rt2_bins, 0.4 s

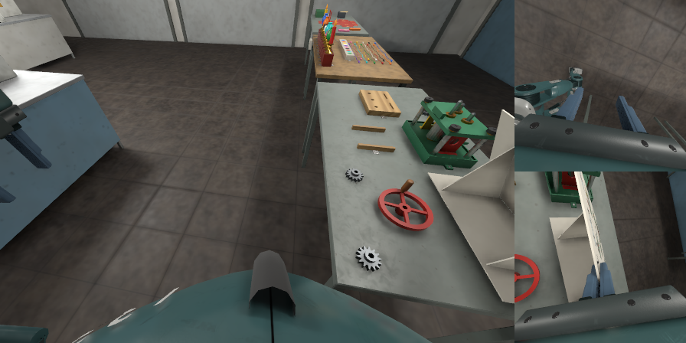R 447 -645 1052, 28 -50 -82, -11 -86 49, 3. L 299 381 1128, 0 1 -100, 100 2 0, 60. Base. Head 3 46. Camera 110 4 1354, 70 4 -72, 5 -100 0

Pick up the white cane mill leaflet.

0 128 128 121 128 128 128 247 128 128 128 128 128 128 115 128 128 128 128 128
